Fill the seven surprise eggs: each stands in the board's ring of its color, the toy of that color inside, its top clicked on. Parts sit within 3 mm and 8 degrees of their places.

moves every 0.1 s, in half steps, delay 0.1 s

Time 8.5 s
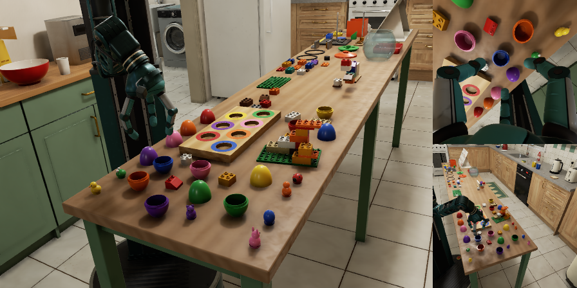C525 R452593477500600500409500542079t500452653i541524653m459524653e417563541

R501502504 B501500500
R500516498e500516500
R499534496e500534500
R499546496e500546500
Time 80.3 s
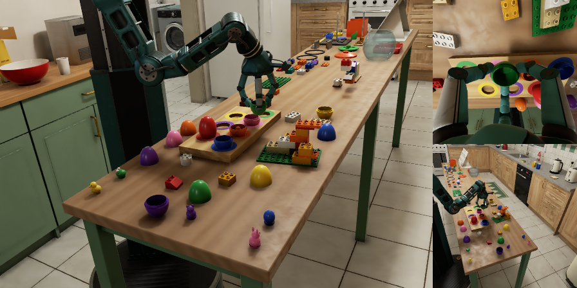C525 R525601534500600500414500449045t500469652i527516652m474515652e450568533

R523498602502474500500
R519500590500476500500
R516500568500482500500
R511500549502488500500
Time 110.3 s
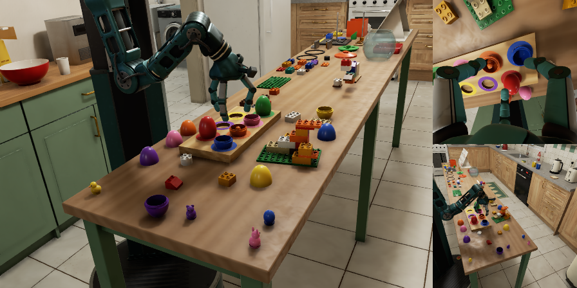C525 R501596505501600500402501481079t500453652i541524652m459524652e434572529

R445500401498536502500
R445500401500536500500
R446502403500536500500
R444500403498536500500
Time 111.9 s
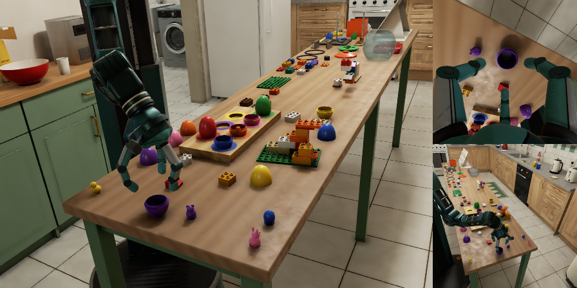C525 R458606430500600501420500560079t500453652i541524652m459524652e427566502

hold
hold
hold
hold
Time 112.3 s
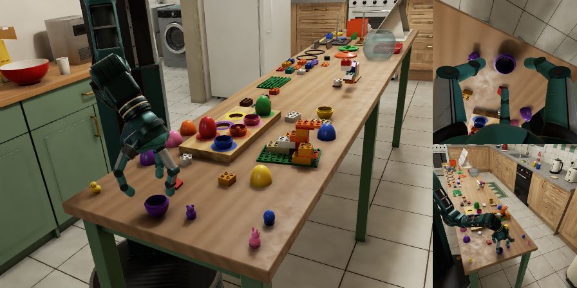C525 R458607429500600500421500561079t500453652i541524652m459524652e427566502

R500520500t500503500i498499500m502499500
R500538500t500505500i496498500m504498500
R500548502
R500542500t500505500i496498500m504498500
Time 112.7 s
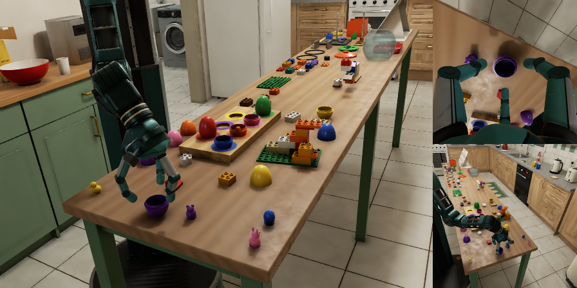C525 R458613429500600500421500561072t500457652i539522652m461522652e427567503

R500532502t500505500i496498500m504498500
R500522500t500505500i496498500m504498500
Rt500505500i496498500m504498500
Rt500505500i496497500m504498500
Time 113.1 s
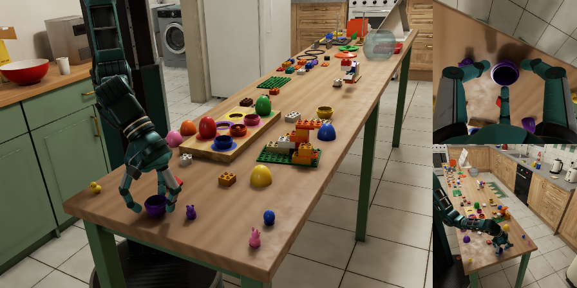C525 R458618430500600500421500561063t500462652i535520652m465520652e427567504

Rt500505500i496497500m504498500
Rt500505500i496497500m504498500
Rt500505500i496498500m504498500
Rt500505500i496498500m504498500
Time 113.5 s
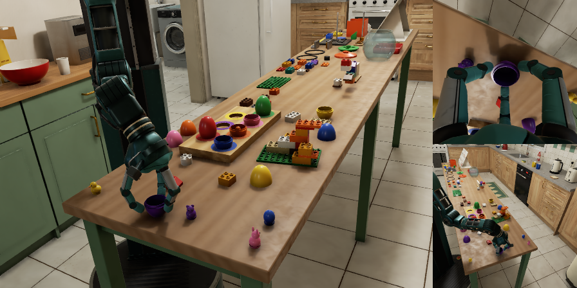C525 R458618430500600500421500561051t500469652i530517652m470518652e427567504

Rt500505500i496497500m504498500
R500498502t500501499i497499499m502499499
R505484503t500505498i493496497m507496497
R511466508500496502500t500509497i488493496m512493496
R529450522500490500500t500510497i488493496m512493496
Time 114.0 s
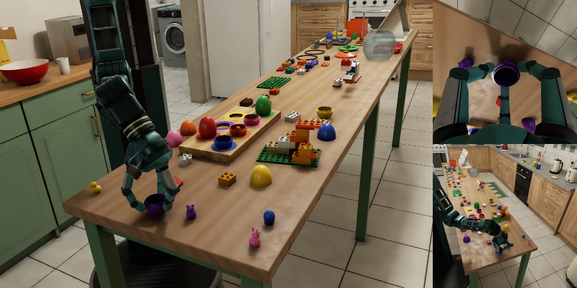C525 R459616430500600500421500561047t500470652i528516652m471517652e427567504

R548446538500486500500i488493496
R564450553500480500500
R572454562500476500500
R573464572502474500500
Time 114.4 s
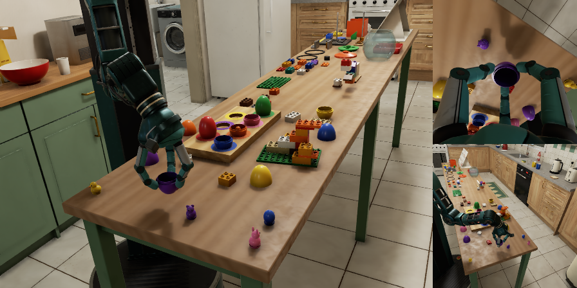C525 R469605439500600499414500551046t500471652i527516652m472516652e431568507

R572474579502472500500
R569486585502472500500
R565494588500472500500
R560498592500470500500
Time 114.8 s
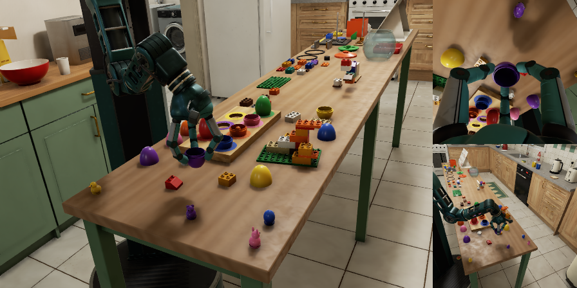C525 R482601453500600500406500535045t500471652i527516652m472516652e434569511

R554500597502470500500
R549500598502470500500
R543502601502470500500
R535500604502468500500
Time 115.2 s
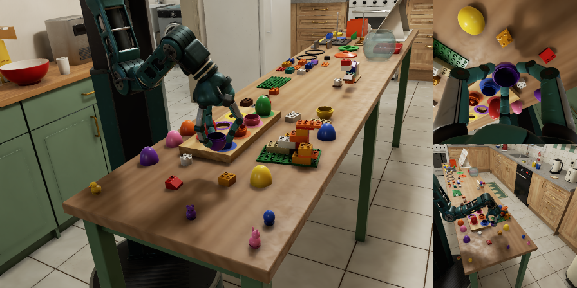C525 R495600476499600499401500512046t500471652i527516652m472516652e435571521

R530500607502468500500
R523500606502468498500
R518500609502468498500
R508500610502466500500
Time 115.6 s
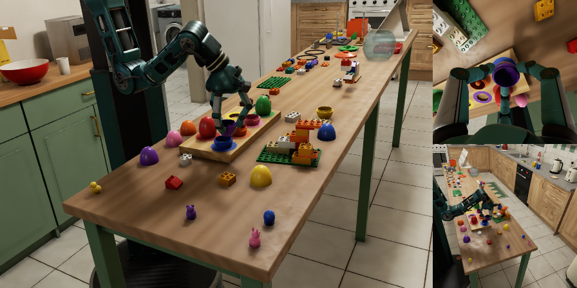C525 R501601498500600500401500488046t500471652i527516652m472516652e433573528

R502500611500466500500
R493500608500466500500
R487500605502466500500
R481500594502468500500
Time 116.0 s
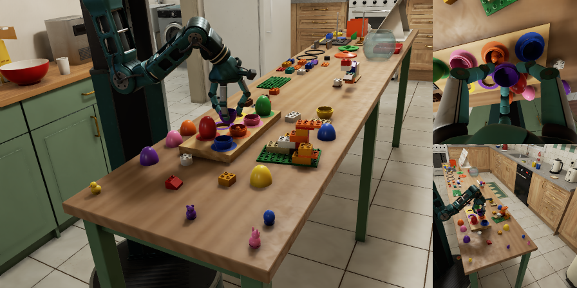C525 R501601518500600499405500468046t500471652i527516652m472516652e429574533

R481500580502472500500
R482500559502480500500
R486500540502486500500
R491500522502492502500
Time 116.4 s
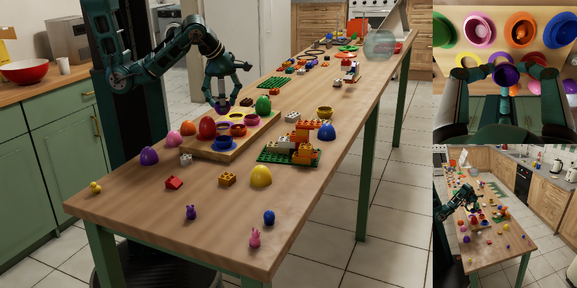C525 R497600535500600499414500449046t500471652i527516652m472516652e424574536

hold
R502500500
hold
hold
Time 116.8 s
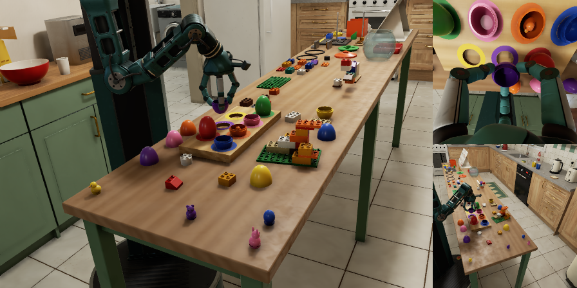C525 R496601538500600500416500446046t500471652i527516652m472516652e424574536

hold
R500522500
R500542502
R500554502
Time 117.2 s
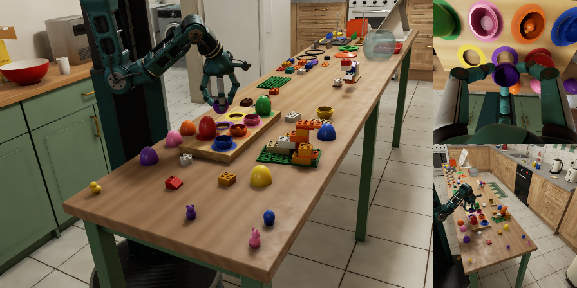C525 R496603538499600500416500446046t500471652i527516652m472516652e422574536

R502552502500500498500
R500542500i489493496m511492496
R500528500m511492496
R500516500m510492496
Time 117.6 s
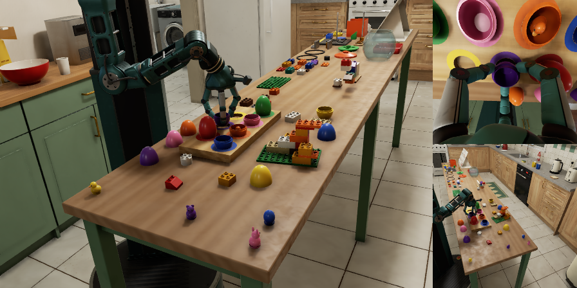C525 R496612538500600500416500446045t500471652i527516652m472516652e419574537

R500510500i489493496m510492496
R500504500i489493496m510492496
Ri489493496m510492496
Ri489493496m510492497
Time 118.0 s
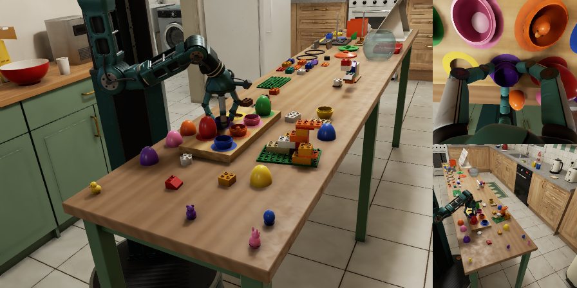C525 R496615538500600500416500446045t500471652i527516652m472516652e418574537

Ri489493496m510492497
Rt500507497i492495497m508494497
Rt500502499i497498499m503498499
Rt500499500i501500500m499500500
Rt500499500i501501500
Rt500498500i501501500m499501500
Rt500498500i502501500m498501500
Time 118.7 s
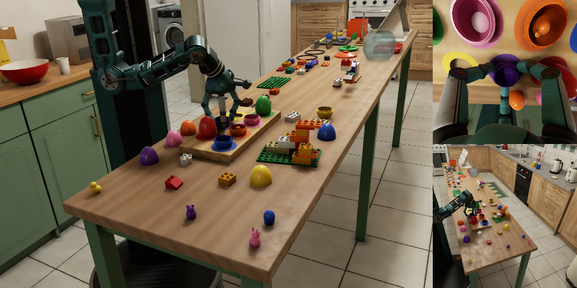C525 R496615538500600500416500446050t500469652i529517652m470517652e418574537

Rt500493500i505503500m495503500
Rt500492500i506503500m494504500
Rt500493500i504502500m496502500
Rm499501500
hold
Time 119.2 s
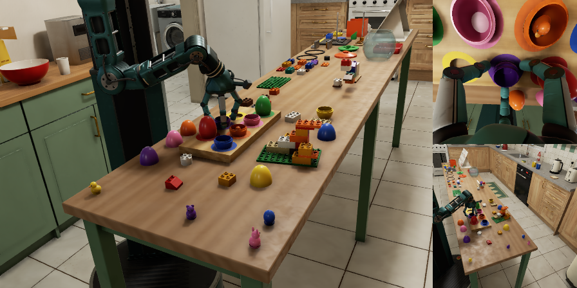C525 R496615538500600500416500446064t500460652i534520652m465520652e418574537

hold
R503482492500502500500t500505500i495497500m504498500
R505462479500508500500t500511500i491495500m509495500
R512450456500516500500t500502500i497498500m503498500
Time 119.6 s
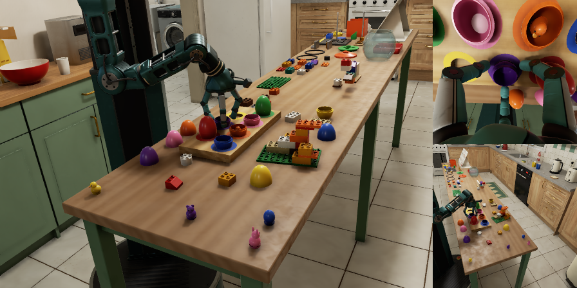C525 R497612537500600500415500447059t500463652i532519652m467519652e419574537

R516448431500524500500t500505499i492496498m508495498
R519450408500530500500t500503500i497499500m502499500
R517456394498534500500m503498501
R514470387498536502500t500500501m500500501
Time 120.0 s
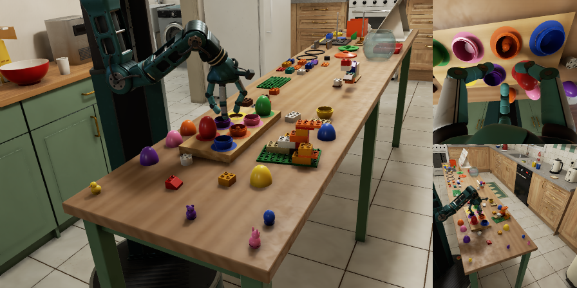C525 R500601519501600500406501466044t500470652i526515652m473516652e428574533

R508480386498536502500t500504499i494496498m506496498
R502490385500534500500t500501500i499499500m501499500
R497496381498534500500t500505499i495497499m505497499
R491500380498534500500t500499501i503502501m498501501
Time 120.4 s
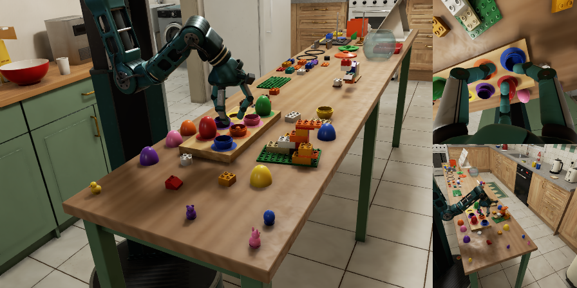C525 R501598495500600501400500491038t500472652i523513652m476514652e435572525

R487500383498532500500
R481500383498530500500i503502501
R475498386498530500500
R470498387498530500500
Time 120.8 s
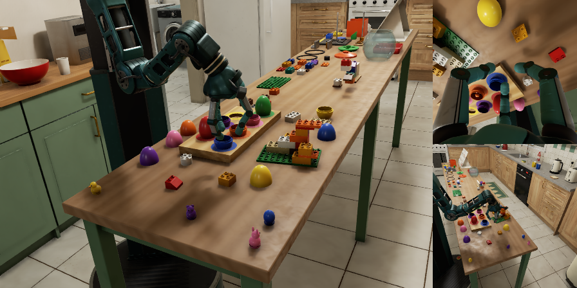C525 R497598470500600500401500514042t500471653i525515652m475515652e439569515

R466500388498528500500
R460506391498526500500
R456512393498526498500
R453522398498526498500
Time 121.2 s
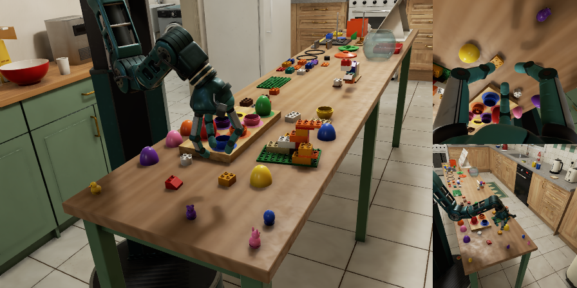C525 R490600447500600500406500533042t500471653i525515652m475515652e439565505

R451530402500524500500
R453536414500520500500
R457536427498516500500
R466530448498514500500
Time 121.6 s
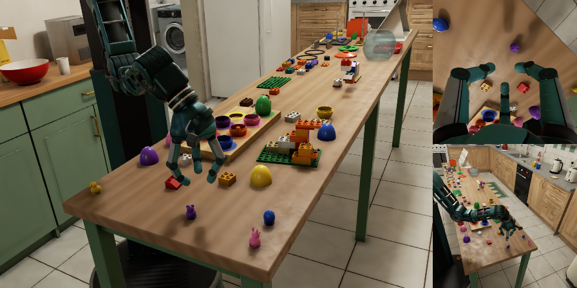C525 R480607429500600501412500547042t500471653i525515652m475515652e437561496

R475522465498510500500
R488512484
R495504495
hold
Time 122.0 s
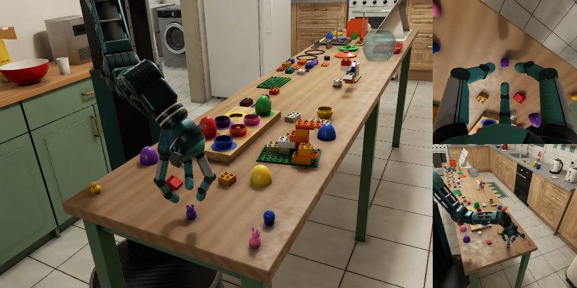C525 R476610424500600500414500551042t500471653i525515652m475515652e436560493

hold
R502514498t500503500i498499500m502499500
R501528496t500506500i496498500m504498500
R501534496
R500530498t500506500i496498500m504498500
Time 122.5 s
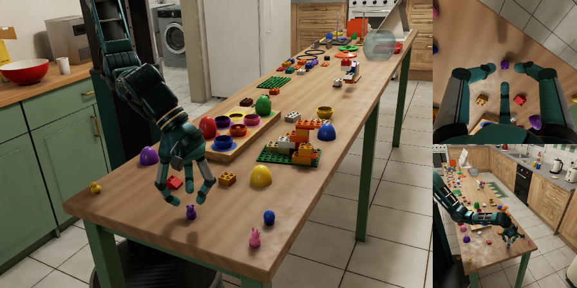C525 R477613423500600500414500551036t500475653i523513652m477513652e436560493

R500524498t500505500i496498500m504498500
R500516500t500505500i496498500m504498500
R500508500t500505500i496498500m504498500
Rt500505500i496498500m504498500
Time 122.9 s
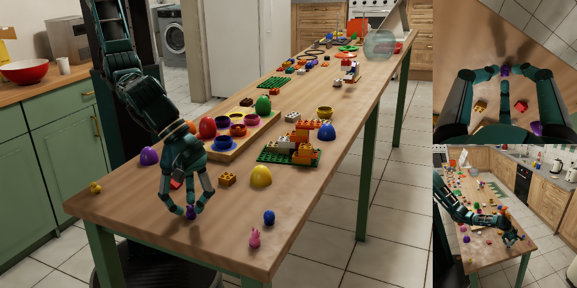C525 R477618423500600500414500551025t500481653i519511652m481511652e436560493

Rt500505500i496498500m504498500
Rt500506500i496498500m504498500
Rt500506500i496497500m504498500
Rt500506500i496497500m504498500
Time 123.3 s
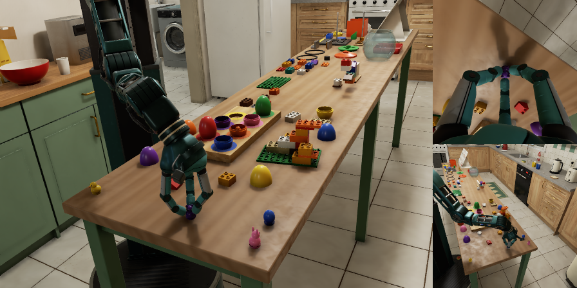C525 R477618423500600500414500551014t500488653i515508653m485508652e436560493

Ri495497500m504498500
Rt500503498i496498498m503498498
Rt500504497i495497497m504498497
R500498502
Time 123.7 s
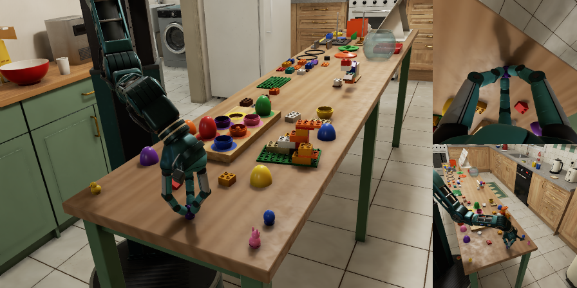C525 R477618423500600500414500551011t500490654i513508654m487508653e436560493

R503482504
R508464511500498500500t500503498
R518448528500494500500
R529442546500488500500
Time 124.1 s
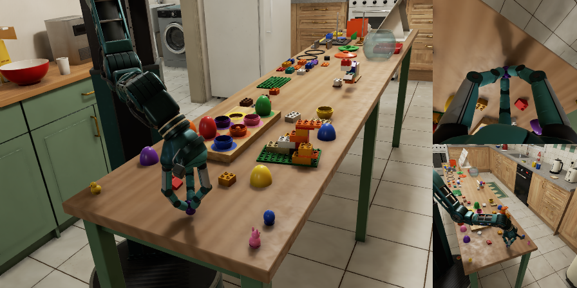C525 R477614424500600500414500550011t500490652i513508653m487508652e436561494

R539438563500484500500
R545440574500482500500
R547450586500480502500
R546462592502478502500
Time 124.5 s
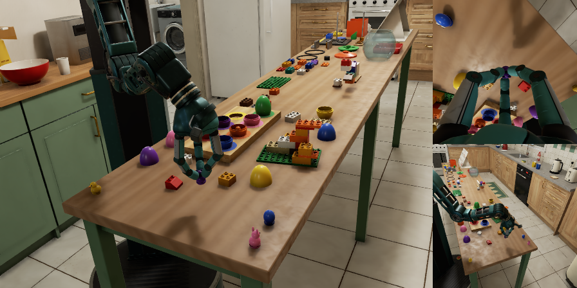C525 R485602436500600499409501541011t500490652i513508653m487508652e438563500

R542476597502476500500
R539488599502476500500
R535496604502474500500
R533500604502474500500
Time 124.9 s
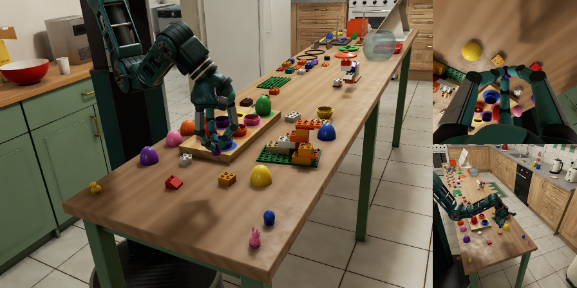C525 R494596459500600499403500524011t500490652i513508653m487508652e440567511

R528500607502474500500
R524500608502472500500
R518500609500470500500
R513500607500470500500
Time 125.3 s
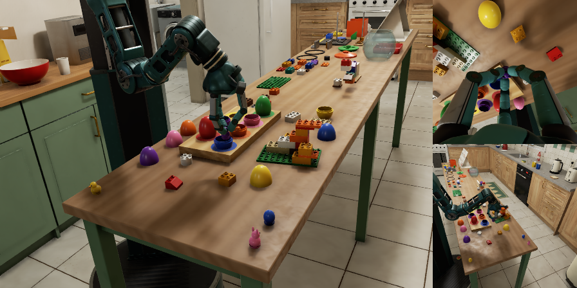C525 R500596481500600499400500504011t500490652i513508653m487508652e438570521

R508500610502470500500
R506502610502470500500
R500504609502468500500
R493506608502468500500
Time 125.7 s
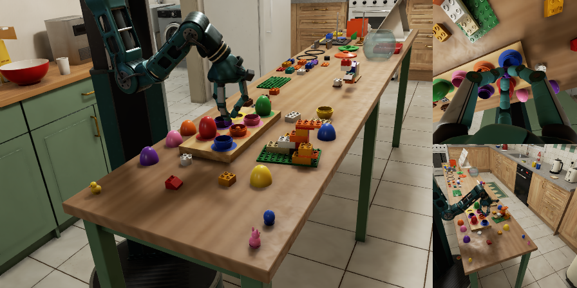C525 R502596504500600499402500482011t500490652i513508653m487508652e434573529

R489508607502466500500
R485510603502466502500
R483512593502468502500
R483512579500474500500
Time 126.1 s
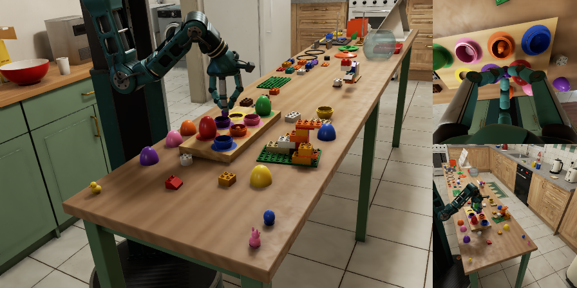C525 R499598526500600499409500459011t500490652i513508653m487508652e428574535

R486510559500480500500
R488508542502484500500
R493504521
hold
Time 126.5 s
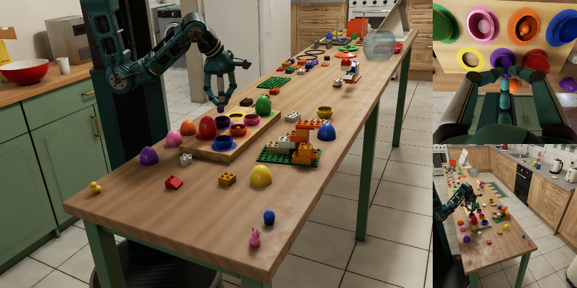C525 R496600538500600499416500446011t500490652i513508653m487508652e424574536

R500500500
hold
R502502500
R502518500
R502538500
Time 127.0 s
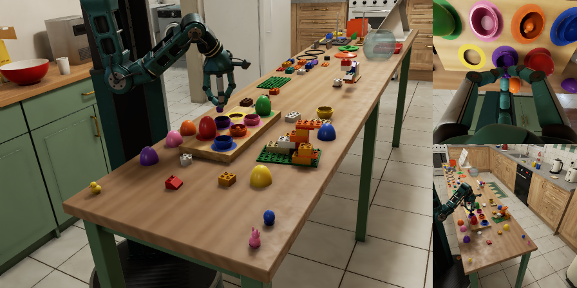C525 R496600538500600500416500446011t500490652i513508653m487508652e423574536

R500548500
R502544500
R500532500
R500518500
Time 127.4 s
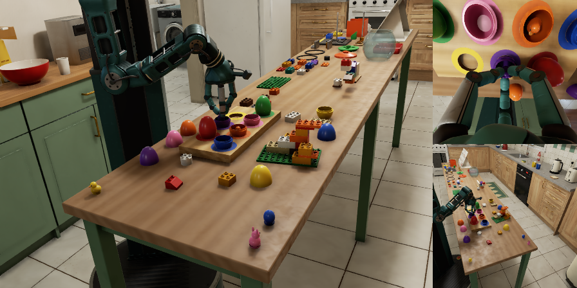C525 R496608538500600500416500446011t500490652i513508653m487508652e421574537

R500508500
hold
hold
hold
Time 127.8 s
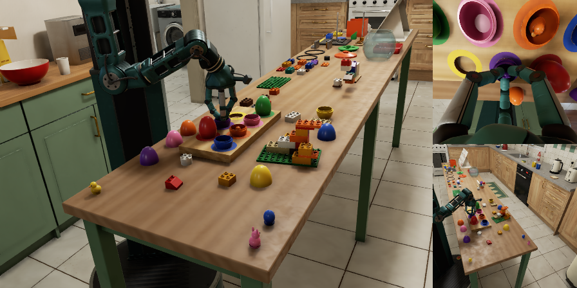C525 R496611538500600500416500446011t500490652i513508653m487508652e419574537

Rt500501500i497499499m502499500
Rt500500501i499500500m501500500
Rt500499500i501501500m499500500
Rt500498499m499501499
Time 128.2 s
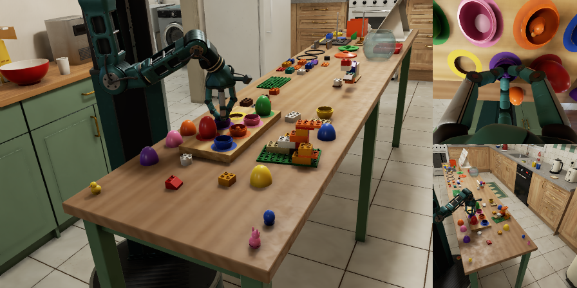C525 R496611538500600500416500446012t500489653i514508653m486508653e419574537

Rt500498499i502501499m498501499
Rm498501500
Rt500496500i501500500m499501500
Ri499500500m500500501
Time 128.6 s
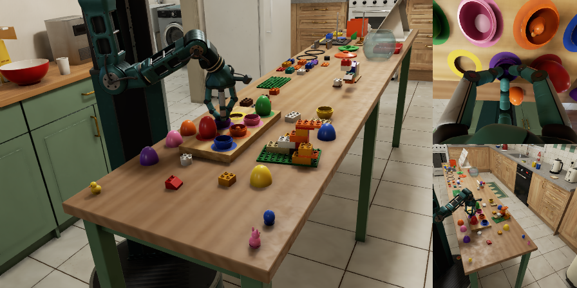C525 R496611538500600500416500446016t500487652i515509652m485509652e419574537

R500488500
R500470500
R500466500m501499500
R500480500
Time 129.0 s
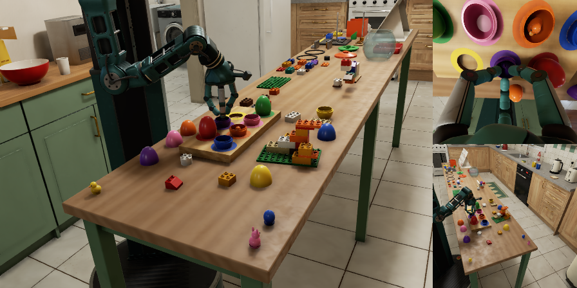C525 R496606538500600500416500446017t500484652i514508652m485509653e421574536

hold
hold
hold
R504508512t500494500i505503500m495503500
R507516519t500489500i509505500m491505500
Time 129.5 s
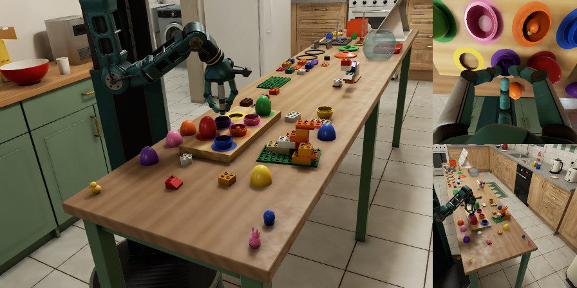C525 R496606538500600500416500446017t500484652i514508652m486508652e421574536

R505518520
R502516512
R501514504
R500514500
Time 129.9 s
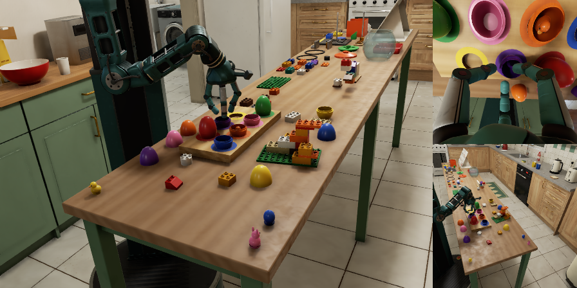C525 R497609541500600500416500446036t500474652i522513652m478513652e421574537

R500510500
R500506500
R498502500
R496500503
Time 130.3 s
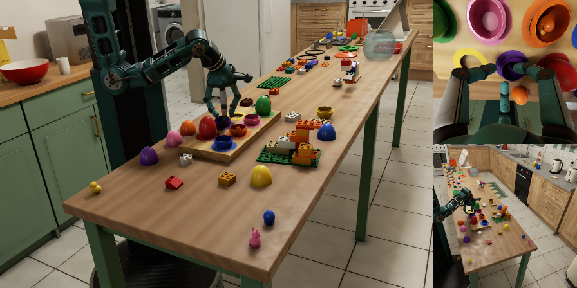C525 R497611541500600500416500446037t500473652i523513652m477513652e420574537

R494498503
R494500503
R496500503
hold
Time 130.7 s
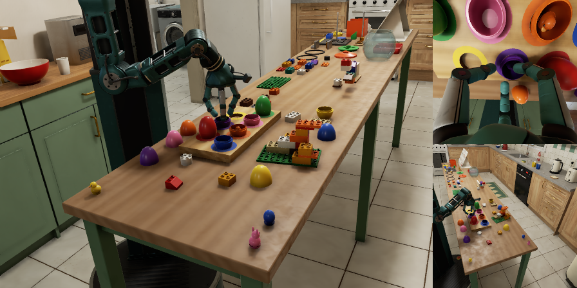C525 R496611542500600500416500446037t500473652i523513652m477513652e419574537

R500494500
R500488500
R500484500
R500484500
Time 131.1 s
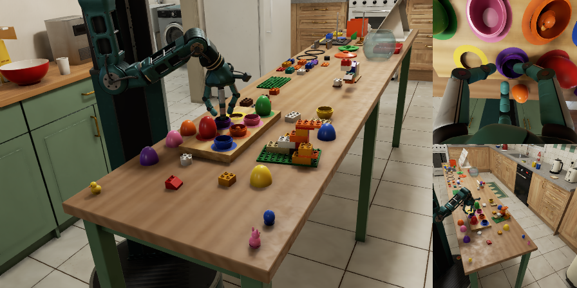C525 R496610542500600500416500446037t500473652i523513652m477513652e419574537

R500482498
R500480498
R500486500
hold
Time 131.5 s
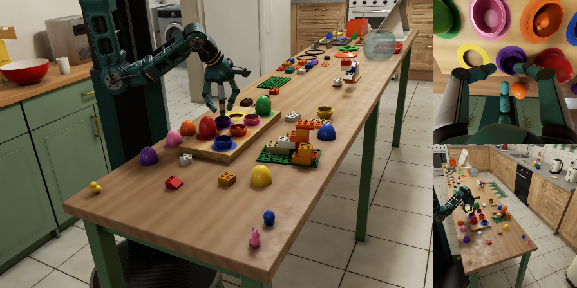C525 R496606542500600500416500446037t500473652i523513652m477513652e421574537

hold
hold
R496502488
R493504477
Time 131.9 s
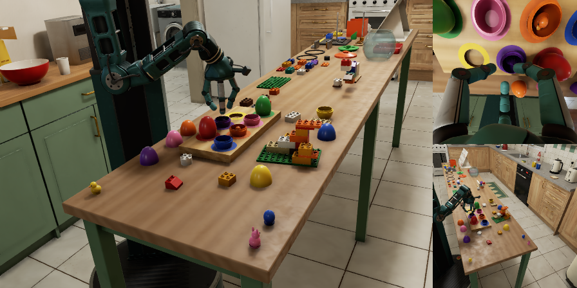C525 R496606541500600500416500446037t500473652i523513652m477513652e421574537

R489512469
R489518469
R493518477
R496512488
